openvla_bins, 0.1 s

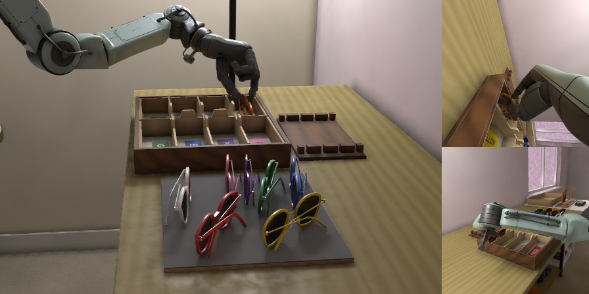R 58 -137 1505, 23 90 -38, 97 -23 4, 7, tips 19 37 148, 21 74 150, 8 53 87, -13 49 79. Base. Camera 467, 0 -94 -35

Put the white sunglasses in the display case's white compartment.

126 121 117 128 128 128 18 128 128 128 128 128 128 128 128 129 128 128 128 128 128 128
